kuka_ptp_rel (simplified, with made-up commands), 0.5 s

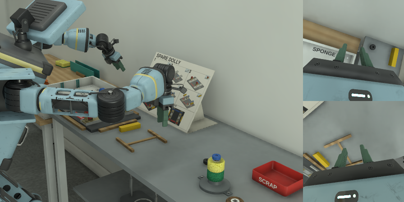R joints 113 36 -77 73 -97 100 35, 612 -269 105, -1 -1 -100, 1 -100 1, 40. L joints 132 57 -113 72 -102 54 43, 683 516 112, 54 19 -82, 36 -93 1, 40. Torso joints 399. Base. Camera -41 -1786 809, 35 87 -35, 93 -37 0

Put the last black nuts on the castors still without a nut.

R: PTP_REL {A1 0.09, A2 0.07, A3 0.03, A4 0.58, A5 0.02, A6 0.15, A7 0.50}
L: PTP_REL {A1 0.07, A2 0.39, A3 0.01, A4 0.27, A5 0.00, A6 -0.09, A7 -0.09}
SET_base({forward 47.0, left -67.3, turn_left 0.00})
